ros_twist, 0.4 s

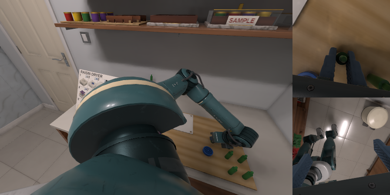R 284 -304 478, 0 0 -100, 0 -100 0, 110. L 486 332 40, 14 48 -87, 96 -29 0, 18. Base. Head 77 38. Camera 49 84 588, 18 77 -62, 97 -22 0

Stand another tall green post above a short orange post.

right_twist: {linear: {x: 0.000, y: 0.000, z: 0.000}, angular: {x: 0.00, y: 0.00, z: 0.00}}
right_gripper: {position: 0.110}
left_twist: {linear: {x: -0.002, y: 0.007, z: 0.032}, angular: {x: 0.00, y: 0.00, z: 0.00}}
left_gripper: {position: 0.000}
cmd_vel: {linear: {x: 0.000, y: 0.000}, angular: {z: 0.000}}
head: {pan: 0.00, tilt: 0.00}
